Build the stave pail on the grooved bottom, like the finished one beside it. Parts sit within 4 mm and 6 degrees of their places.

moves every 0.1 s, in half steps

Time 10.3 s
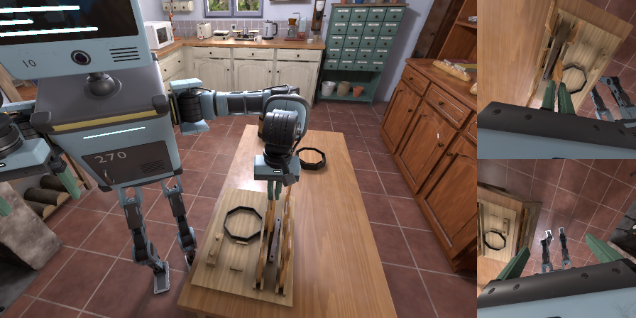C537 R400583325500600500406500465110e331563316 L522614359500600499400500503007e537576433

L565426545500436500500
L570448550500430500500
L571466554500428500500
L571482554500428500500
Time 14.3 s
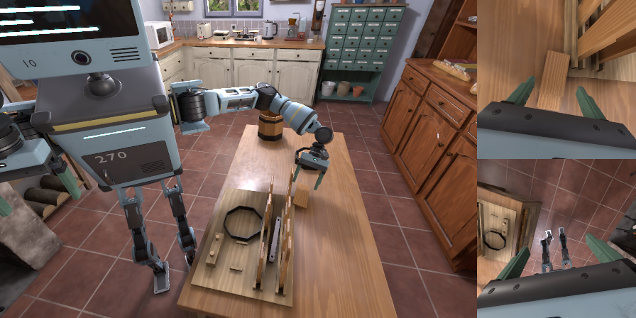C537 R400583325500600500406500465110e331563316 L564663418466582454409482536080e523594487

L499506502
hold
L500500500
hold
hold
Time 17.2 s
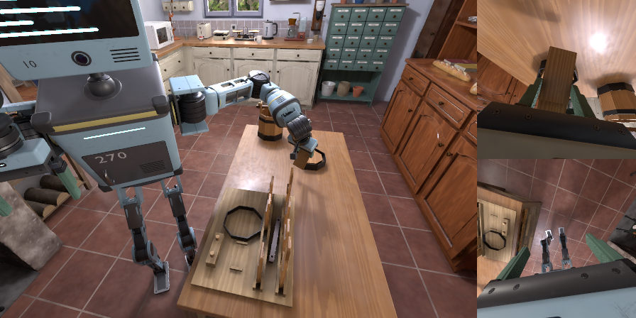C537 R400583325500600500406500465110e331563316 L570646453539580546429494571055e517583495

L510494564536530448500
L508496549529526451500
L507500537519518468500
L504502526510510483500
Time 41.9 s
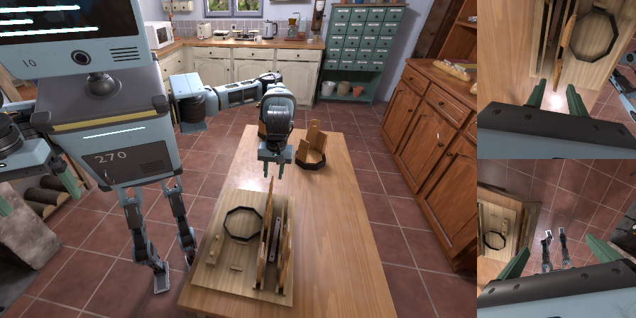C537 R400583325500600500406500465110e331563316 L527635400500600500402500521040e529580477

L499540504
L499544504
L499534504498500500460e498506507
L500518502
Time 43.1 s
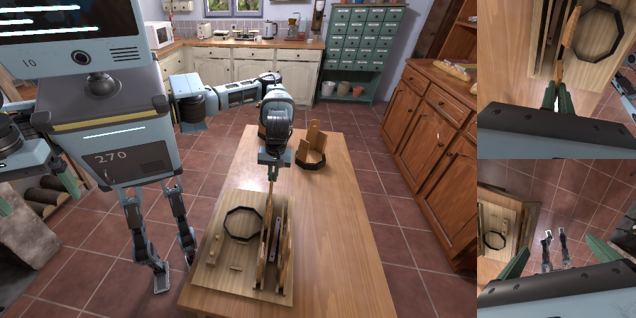C537 R400583325500600500406500465110e331563316 L527639401500600500402500520007e528580478

L527462532500462500500
L539464548500446500500
L548468558500434500500
L552470561500430500500e467494550
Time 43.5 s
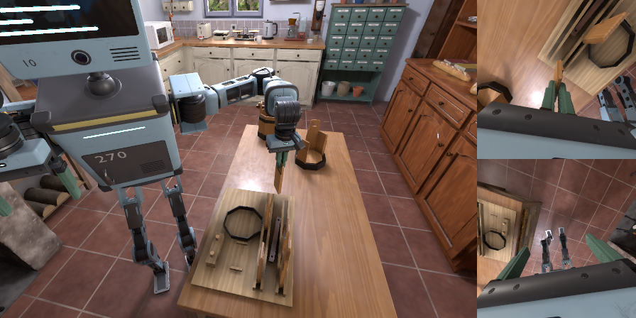C537 R400583325500600500406500465110e331563316 L536631412500600500403500474007e523577487

L555472562500430500500e469498541
L557474564500430500500e471492534
L562476565501430498500e474490529
L566482566501432498500e479494524
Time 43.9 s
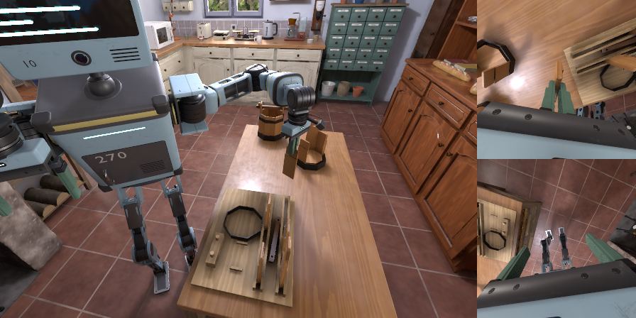C537 R400583325500600500406500465110e331563316 L549625426500600500430500428007e516576495

L568490565500434500500e482494519
L570494565500434500500e488492511
L572498564502432500500e492498508
L573502562500432498500
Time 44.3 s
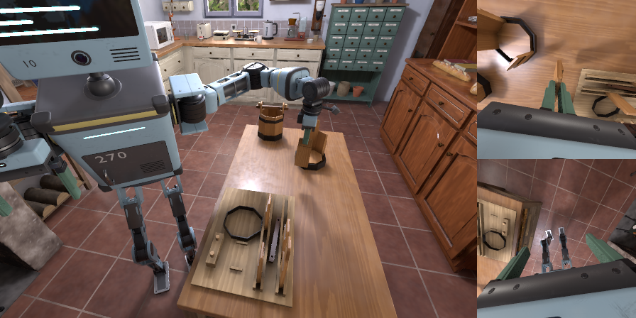C537 R400583325500600500406500465110e331563316 L565624441499600500475500403007e514575498

L573506560500432498500
L568508557501432498500
L565512552502430500500
L560514549502430500500e516506483
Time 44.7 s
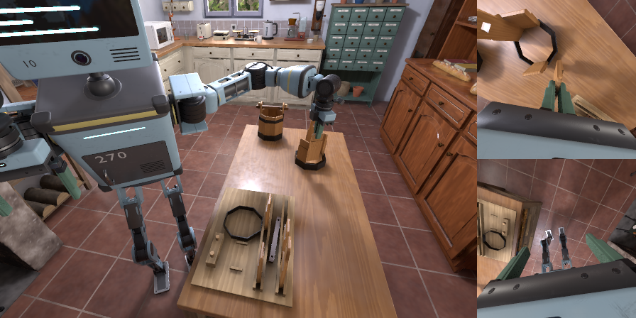C537 R400583325500600500406500465110e331563316 L579626452499600500522500402007e515574496

L557514545501428498500e516510483
L553514540500428498500
L549514537500428498500
L546514536501428498500
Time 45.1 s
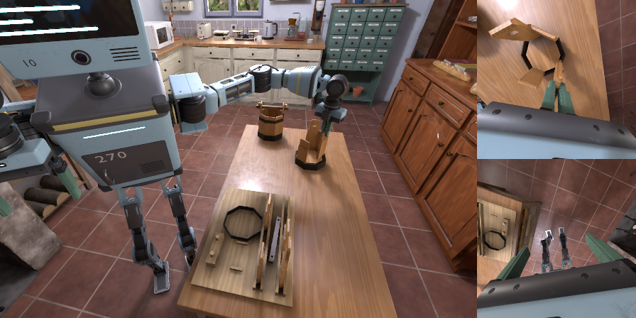C537 R400583325500600500406500465110e331563316 L592630462500600500575500434007e519576492

L546514536502428500500
L544516536500432500500
L539516533500442498500
L532512527501462498500
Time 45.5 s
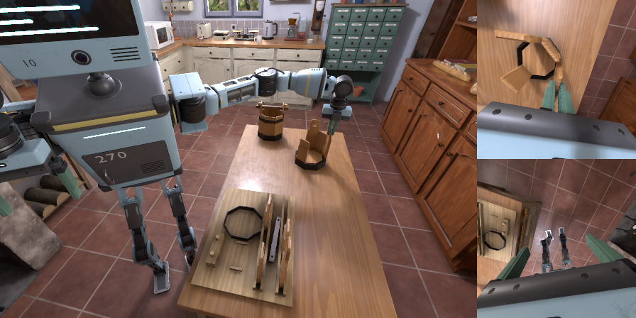C537 R400583325500600500406500465110e331563316 L601633470500600500597500476007e524577485

L521508519502480500500
L511504510500490500500
L503502505
L500500502
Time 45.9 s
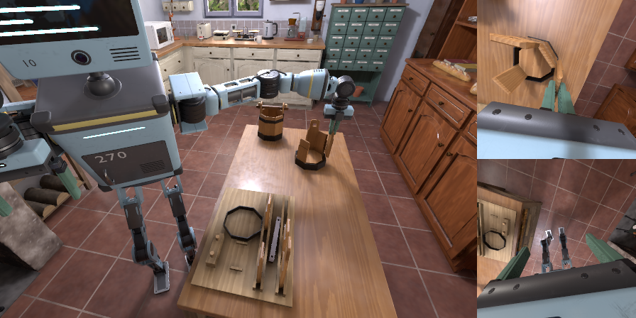C537 R400583325500600500406500465110e331563316 L603634472500600500598500483007e526578482

hold
hold
hold
L490504501
L482508502
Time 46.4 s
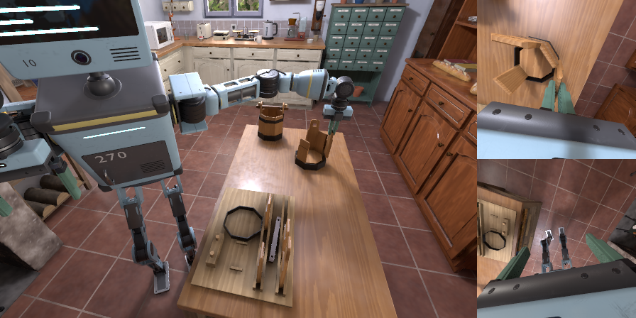C537 R400583325500600500406500465110e331563316 L602635472500600500598500482007e526578483

L484510504498500500500
L492512500
L498514500
L500514500
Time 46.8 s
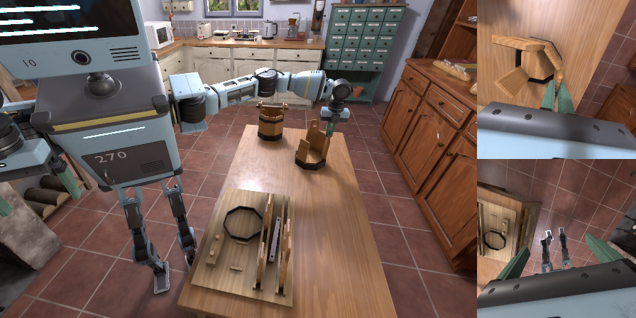C537 R400583325500600500406500465110e331563316 L600638472500600499598500482007e524578486

L502508500
L504506499
L502514500
L500524500
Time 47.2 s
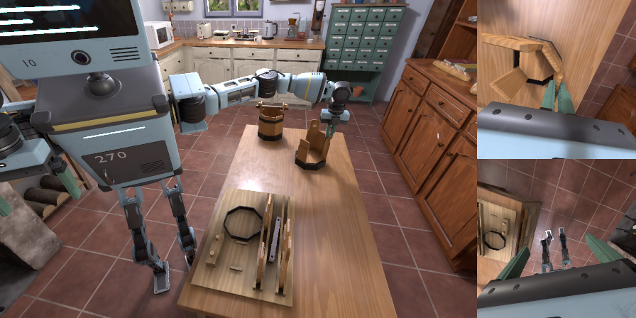C537 R400583325500600500406500465110e331563316 L601640472499600499598500482007e525579485

L498526500
L498524500
L500514500
L500504500
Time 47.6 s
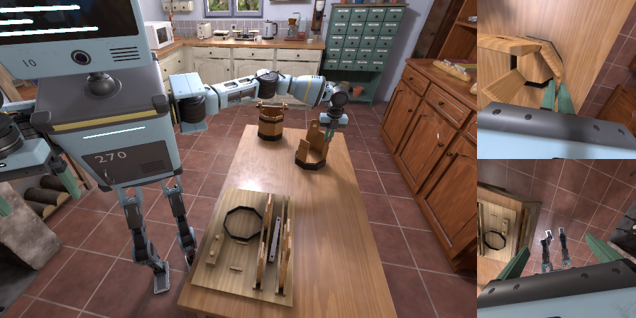C537 R400583325500600500406500465110e331563316 L601644472500600499598500482007e525579485

hold
hold
L500502500500500500524
hold
hold
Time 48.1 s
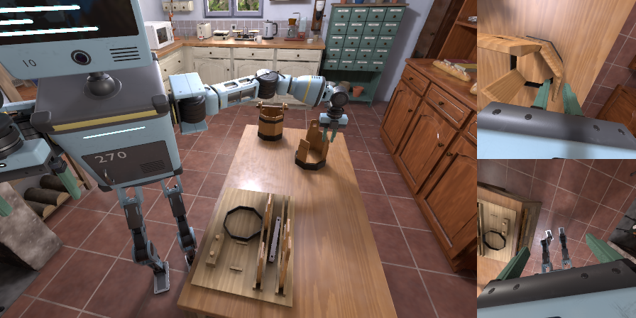C537 R400583325500600500406500465110e331563316 L601645472500600499598500482031e525580485

hold
hold
hold
L500488500
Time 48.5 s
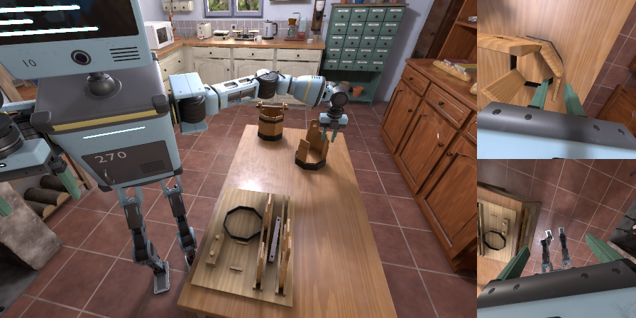C537 R400583325500600500406500465110e331563316 L601644472500600499598500482031e525580485

L500466500
L494446491500508500509
L482438476500522500500e488490517
L465440459500540500500e485488524
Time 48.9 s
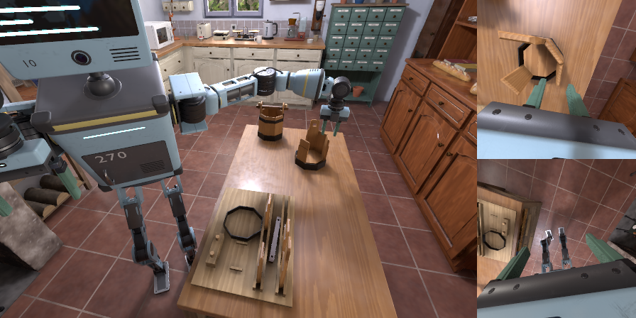C537 R400583325500600500406500465110e331563316 L598633468500600499596500471040e523577487

L452450442500558502500e480488526
L444460432500568502500e481490523
L440468426500570500500e483494521
L438476427500570500500
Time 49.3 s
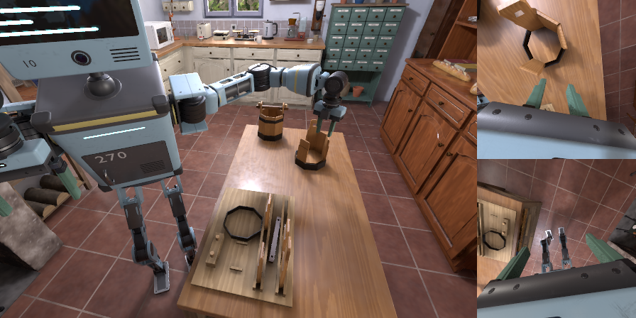C537 R400583325500600500406500465110e331563316 L585624453500600500569500428040e519575493

L438484425500572502500
L438490425499570502500
L435494422499570502500
L433500422500570502500e508510492
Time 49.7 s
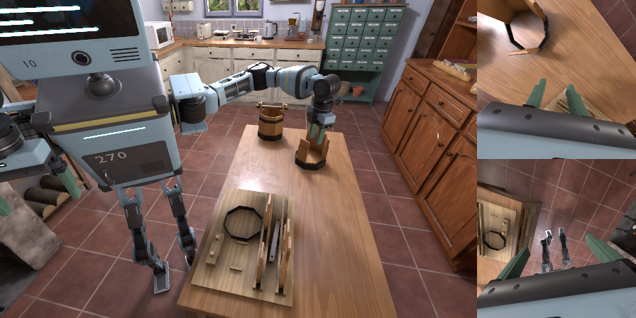C537 R400583325500600500406500465110e331563316 L571622437500600500521501402040e518574493

L435504422500570502500
L435508423499570502500
L433512424498570500500
L435514423498568500500
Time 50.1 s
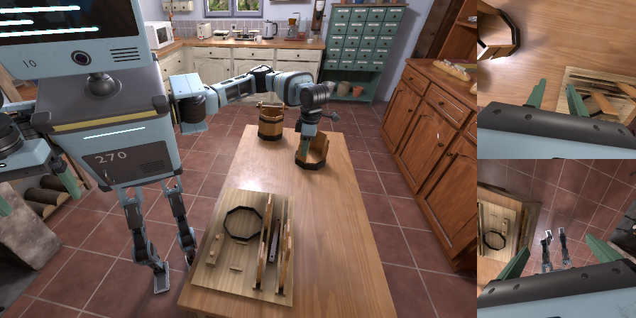C537 R400583325500600500406500465110e331563316 L556624420500600500468500405040e521576490

L437516423500568502500
L438518425500570502500
L438520427500570500500
L440518426498570500500
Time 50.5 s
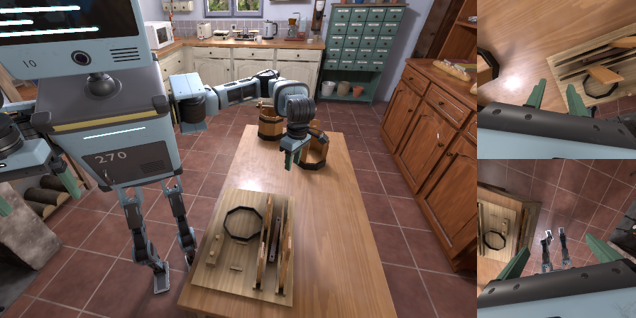C537 R400583325500600500406500465110e331563316 L542628403500600501424501435040e527578481

L442518426498572500500
L445518427500572500500
L445520429500572502500
L448518433500568502500
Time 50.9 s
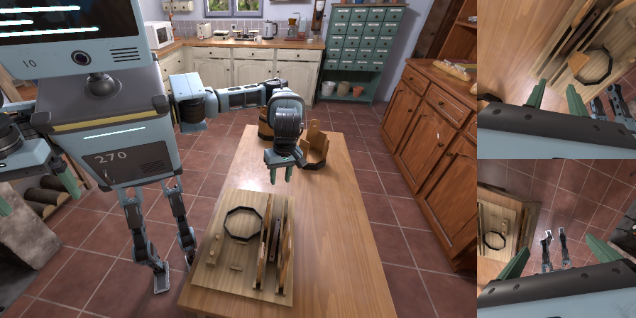C537 R400583325500600500406500465110e331563316 L531631389500600500402500479040e533582467

L451516436500564500500
L461512450500552500500
L475510467500534500500
L487506483498518500500
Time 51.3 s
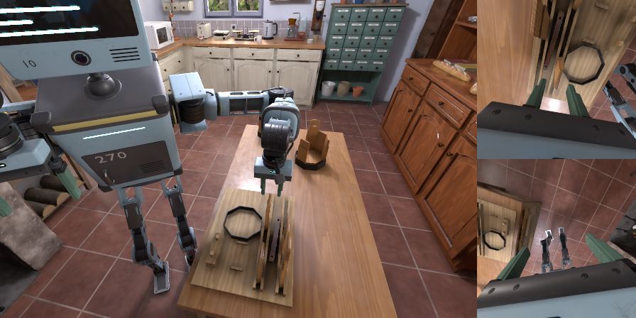C537 R400583325500600500406500465110e331563316 L522634378500600500402500519040e536586454

L494502493
hold
L500500500500500500500
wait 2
L500520502
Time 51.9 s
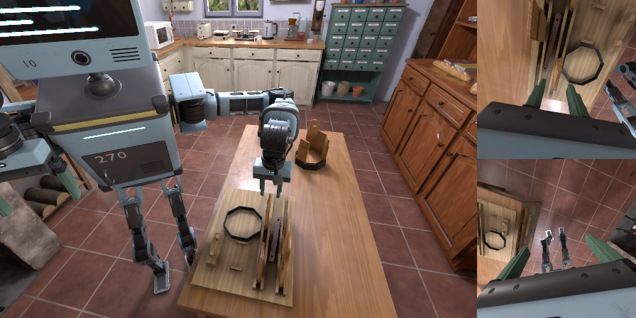C537 R400583325500600500406500465110e331563316 L522635377500600500402500521040e536586454

L500540502
L500544502
L500534500500500500460
L500520500
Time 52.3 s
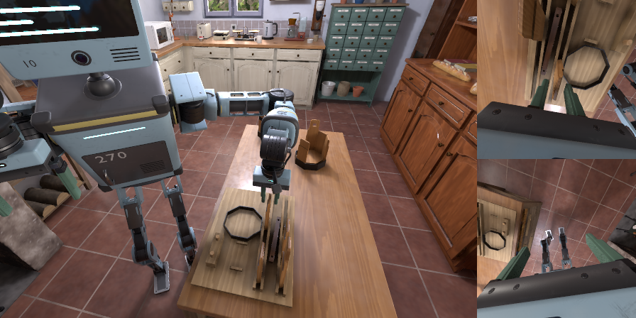C537 R400583325500600500406500465110e331563316 L522643378500600500402500521024e536588454

hold
hold
hold
hold
L500496500
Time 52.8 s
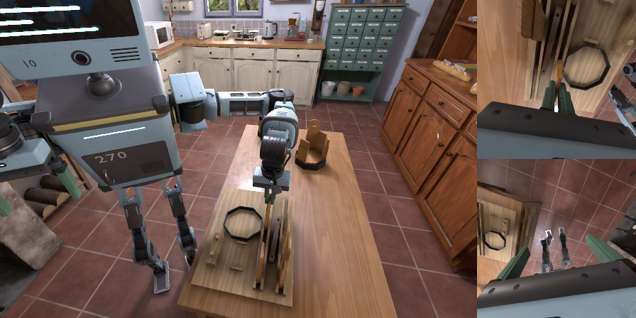C537 R400583325500600500406500465110e331563316 L522644378500600500402500521007e536588454

L500476500
L501452504
L505436519500504500500
L511432543500508500500
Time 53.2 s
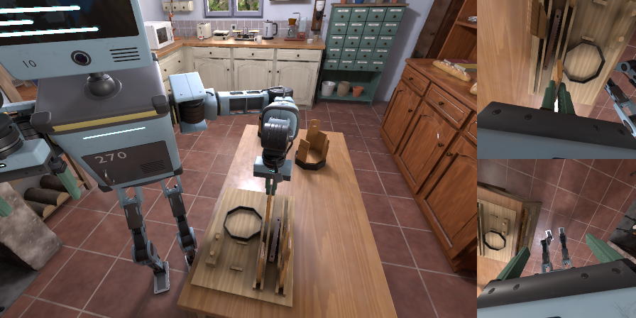C537 R400583325500600500406500465110e331563316 L522633381500600500403500523007e536586456

L520440578500514500500
L529452608500520500500e468472609
L534466626502522501500e449474624
L538480633502524501500e433476628
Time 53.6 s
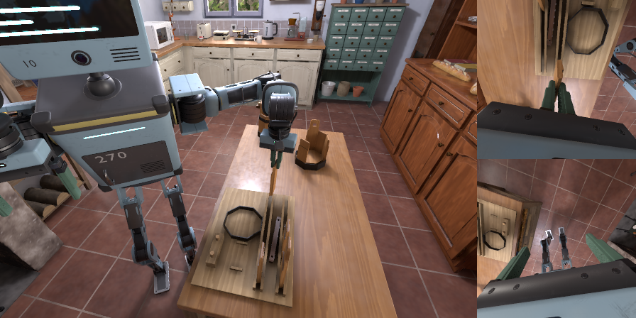C537 R400583325500600500406500465110e331563316 L529623405500600500407500537007e529580478

L539496630500524500500e421482621
L542506627500524500500e417486603
L546516627502526501500e417492589
L550524624502526500500e422500573
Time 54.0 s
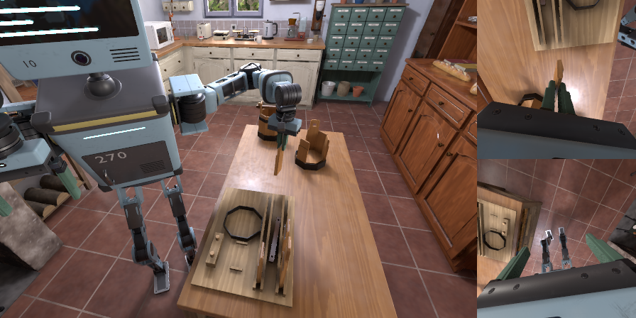C537 R400583325500600500406500465110e331563316 L539626433499600500416500554007e510576502

L554528623500524500500e426500560
L557526620500524500500e439504544
L561522619502526500500e454506530
L565516618502526500500e466506521
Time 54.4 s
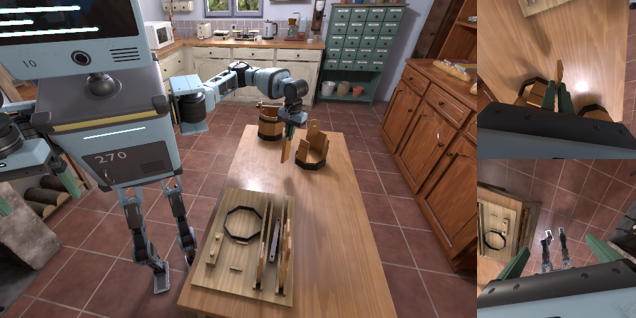C537 R400583325500600500406500465110e331563316 L552631459499600500427500569007e497577512

L569512617500526500500e482504511
L573508611500526498500e497506503
L577506600501522498500e515506492
L575506584502516500500e529504482
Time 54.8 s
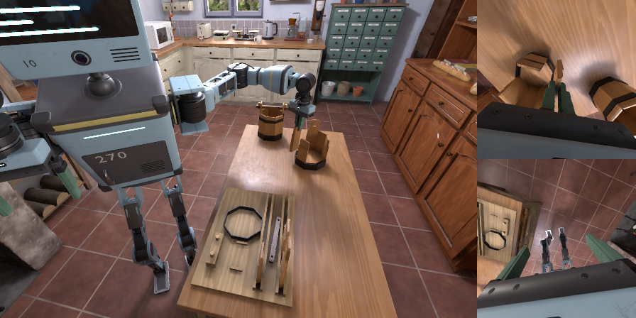C537 R400583325500600500406500465110e331563316 L568633483500600499440500580007e495579513

L557506554502510500500
L537506526
L521502509
L509500502
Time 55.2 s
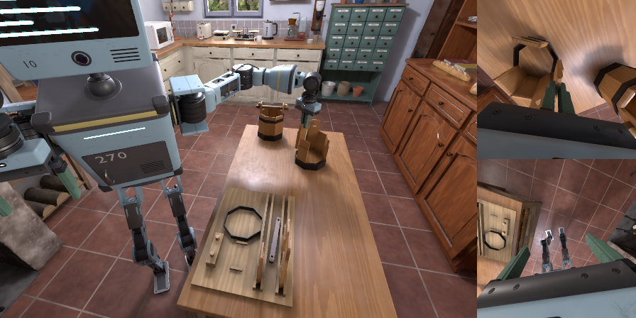C537 R400583325500600500406500465110e331563316 L575634489500600500442500582007e500579510

L504500499500502500500
hold
hold
hold
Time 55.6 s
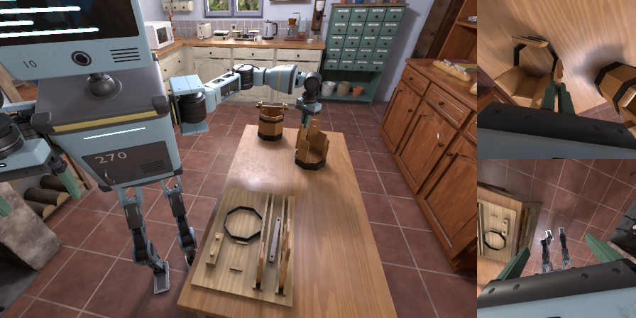C537 R400583325500600500406500465110e331563316 L576634489500600500443500582007e501579510

L504502493
L509508487500500498500
L510512489
L505512495
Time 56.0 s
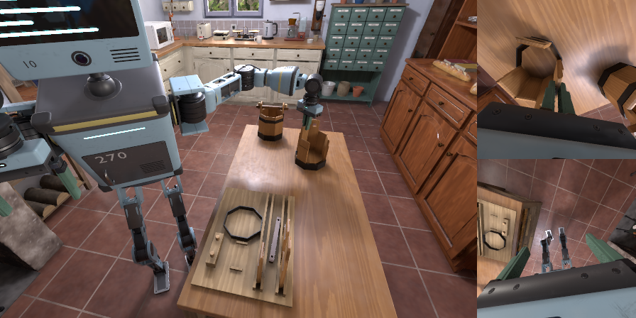C537 R400583325500600500406500465110e331563316 L577636487500600500443500582007e502580509

L501512498
L500512500
L499508502
L497506503
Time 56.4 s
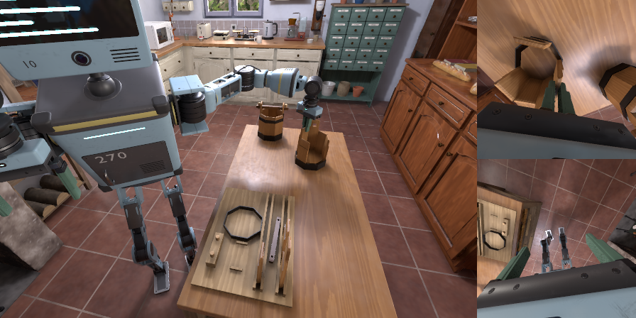C537 R400583325500600500406500465110e331563316 L577638487501600500443501582007e502581509

L499516502
L500526500
L500538500500500502500
L502546500
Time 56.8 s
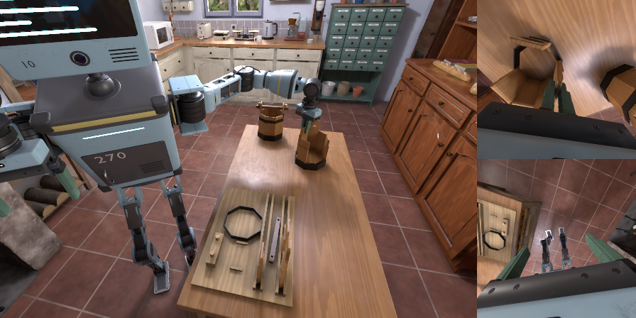C537 R400583325500600500406500465110e331563316 L577641487501600499443501582008e502581509

L502532500
hold
hold
L500508500
L500494500
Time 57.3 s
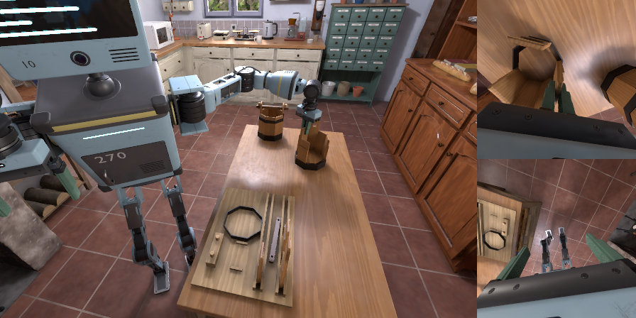C537 R400583325500600500406500465110e331563316 L577642487501600500443501582008e502582509

L500484500
L500478500
L500484498
L500492498
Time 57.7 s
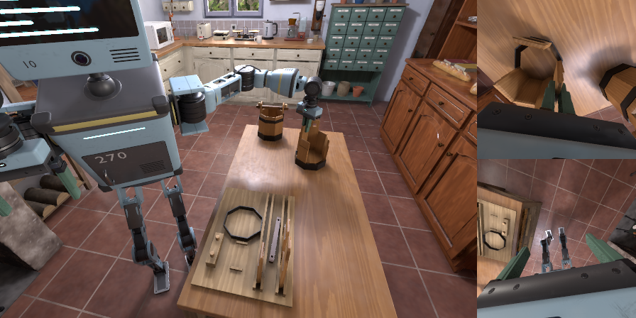C537 R400583325500600500406500465110e331563316 L577638487501600499443501582008e502580509

L500498500
hold
hold
hold
L500502502
